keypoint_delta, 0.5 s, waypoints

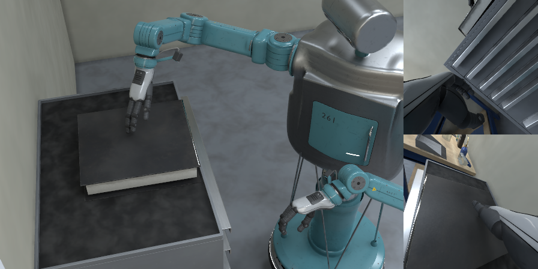R -180 952 1174, 14 98 12, -51 18 -84, 19, tips 55 104 75, 27 138 102, 7 139 115. L 224 1189 924, -35 92 -20, 86 40 31, 47, tips 15 -16 124, 21 -78 126, 4 -78 125. Camera 2011, -2 67 75, 100 3 0

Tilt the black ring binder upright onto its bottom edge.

R441467489550492469526496463t501500500i500505495m497514487 L501501499502502503494498499t500500500i500500500m500499500
